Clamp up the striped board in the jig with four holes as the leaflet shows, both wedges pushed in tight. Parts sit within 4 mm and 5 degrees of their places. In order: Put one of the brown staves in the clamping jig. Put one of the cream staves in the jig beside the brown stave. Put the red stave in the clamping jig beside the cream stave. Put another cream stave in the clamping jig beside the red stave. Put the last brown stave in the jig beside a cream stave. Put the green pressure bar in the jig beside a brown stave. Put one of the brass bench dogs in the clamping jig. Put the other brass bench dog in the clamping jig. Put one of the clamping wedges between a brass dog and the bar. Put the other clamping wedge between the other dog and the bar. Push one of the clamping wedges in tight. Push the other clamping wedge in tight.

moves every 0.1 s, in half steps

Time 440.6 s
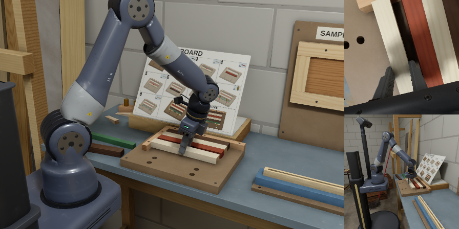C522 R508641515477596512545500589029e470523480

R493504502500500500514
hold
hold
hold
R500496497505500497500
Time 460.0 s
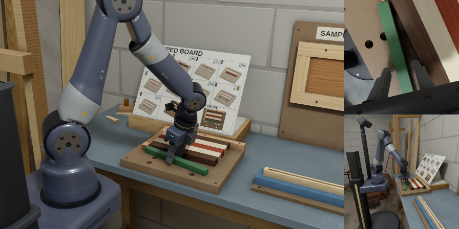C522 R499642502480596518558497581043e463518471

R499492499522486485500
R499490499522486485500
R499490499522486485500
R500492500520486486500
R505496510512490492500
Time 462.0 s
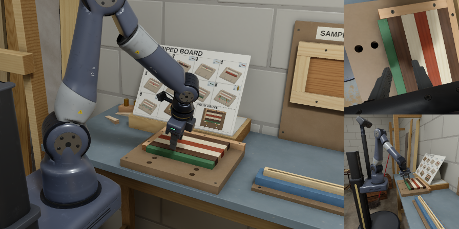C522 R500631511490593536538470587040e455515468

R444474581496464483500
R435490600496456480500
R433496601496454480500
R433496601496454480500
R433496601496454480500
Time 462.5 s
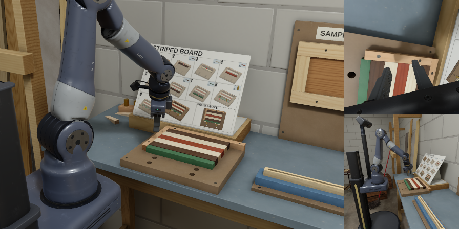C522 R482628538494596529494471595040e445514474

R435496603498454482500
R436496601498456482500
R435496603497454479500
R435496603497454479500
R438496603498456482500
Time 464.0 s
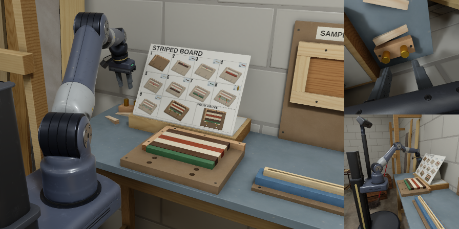C522 R445622626511597522411500546040e434545529

R501492520
hold
hold
R501498499500500500500
hold
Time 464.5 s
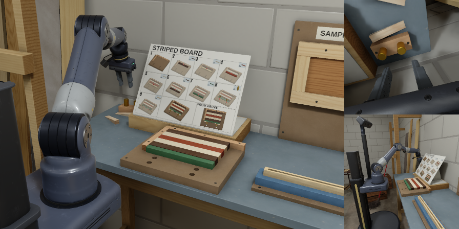C522 R445621627512597523411500545040e434547530

R500514500500500500497
R499544504
R497568506
R499568504
R500558503
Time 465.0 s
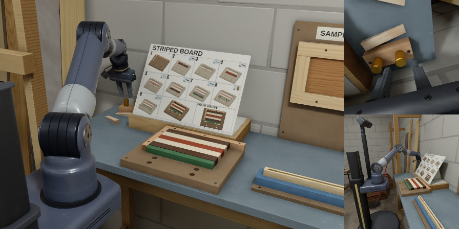C522 R445634629512597523411500546037e434552534

R499550501
R500538500
R501520499
hold
hold
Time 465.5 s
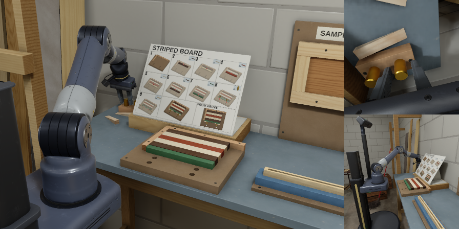C522 R445643629512597523411500545037e434556536

R500498497501498499463
hold
R500498497500500500500
hold
hold
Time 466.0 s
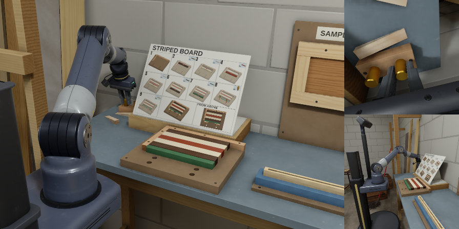C522 R445643629512597523411500545021e434556536

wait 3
R501486499
R501474499
R500452497
R501436493
R501422472
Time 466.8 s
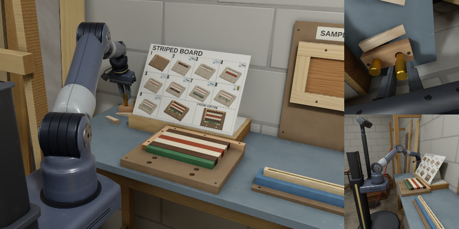C522 R445636629512597523411500545021e434552534

R505420443
R508438410
R509460388
R510474378
R516478377
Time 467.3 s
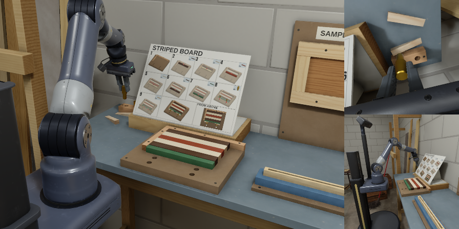C522 R446621609512596524411500545021e434530513

R529486378
R541496379
R552504382
R555508388
R555510388
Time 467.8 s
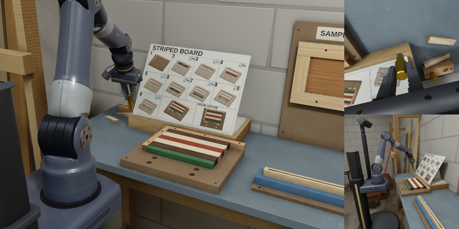C522 R458620574512596524411500545021e436517490

R556510386
R556508389
R556508389
R555510391
R556510386
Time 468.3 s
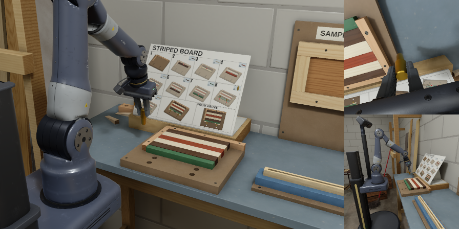C522 R473623544511596524411500545021e436512472

R556508389500502500500
R556510389
R558510388
R558510393
R567512399
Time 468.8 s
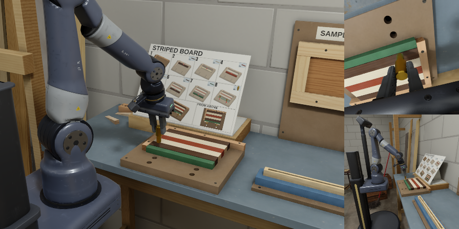C522 R487625517511596524411499545021e434511462

R579516409
R595520424
R604522438
R594520452
R572516465
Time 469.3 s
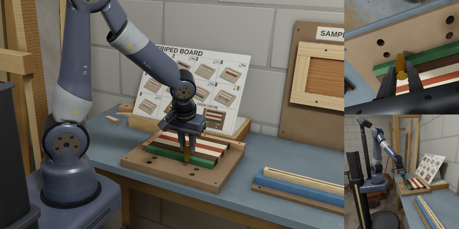C522 R510630496511597524411499545021e450513464

R540508482
hold
hold
hold
R500506500501498499500
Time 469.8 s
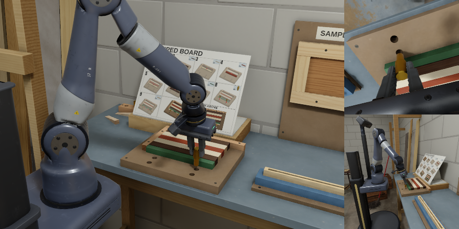C522 R517632492512597523411500546021e454514464

R500516500500498497500
R500520500
R500520500
R500522500
R500526500
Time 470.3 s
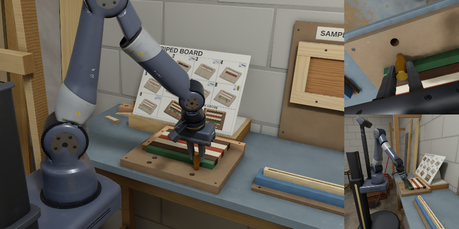C522 R517637492513596523411501545021e458516465

R499528499
R499524499
R499514499
hold
hold
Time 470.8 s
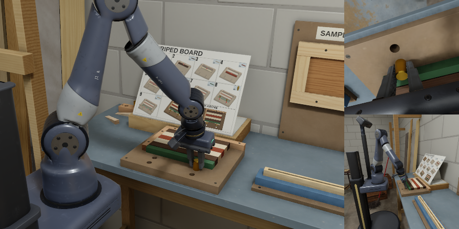C522 R517643492513596523411501545021e462517466

R499500499500500500512
hold
hold
hold
R500496500
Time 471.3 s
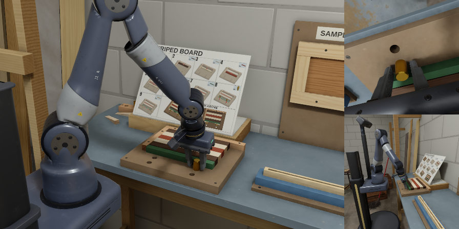C522 R517643492513596523411501545033e462517466

R500476500
R496456504501500499508
R483444525501502499500
R465444552501506499500
R448458577503512497500
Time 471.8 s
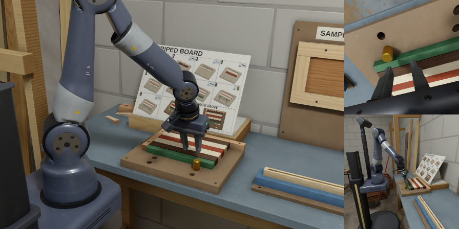C522 R512631500515596524412502548033e451513465

R436474593503514497500
R432482600503514497500
R432484603504514498500
R432484603505514497500
R433484601505514497500
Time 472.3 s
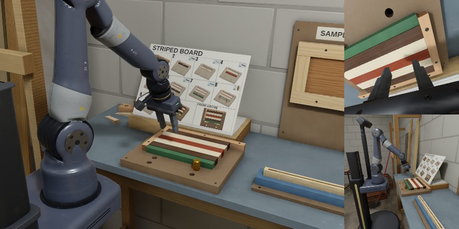C522 R494626527522595524420503559041e439512468

R433484601505514497500
R432484603504514498500
R432484603504514498500
R432484603504514498500
R433484601505514497500
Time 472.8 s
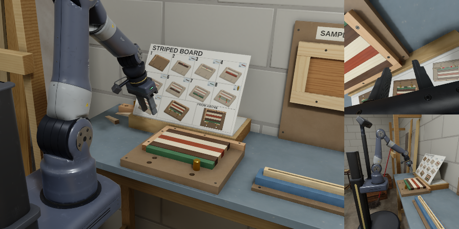C522 R475621554528593524428503570041e437513477

R432484603504516496500
R432484603503516497500
R435484600504514498500
R439486601505514497500
R445490606505518497500
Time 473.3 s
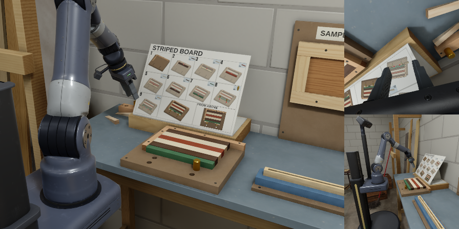C522 R457617582535591522440503580041e432518495

R462502611507522495500
R480512616508526494500
R491518618507530493500
R496522612507530493500
R498520598508524494500
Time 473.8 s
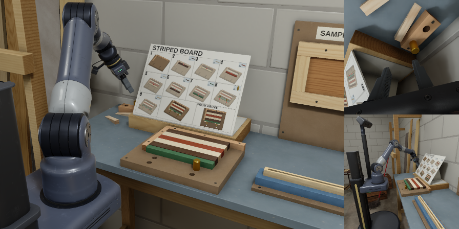C522 R451622614545588517463502593041e428537522

R500512572507518495500
R501504538505510497500
R501500511
hold
hold
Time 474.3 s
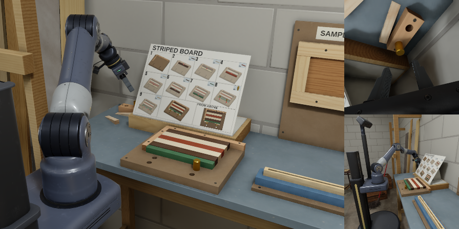C522 R451623621548586516469500595041e427547530

R501498499500500500500
hold
R508512500500500500496
R521540503
R529560507
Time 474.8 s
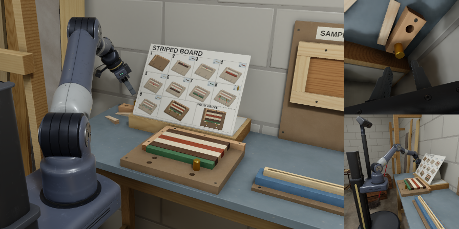C522 R454629622548586516469500595037e428549532

R527564508
R520556505
R513548501500500500500
R506534500
R501520499
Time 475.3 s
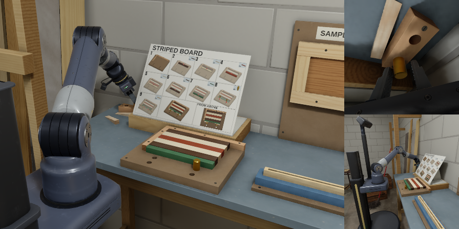C522 R458642624548586515469500595037e430556537

R500508497
hold
hold
R501498499500500500463
hold
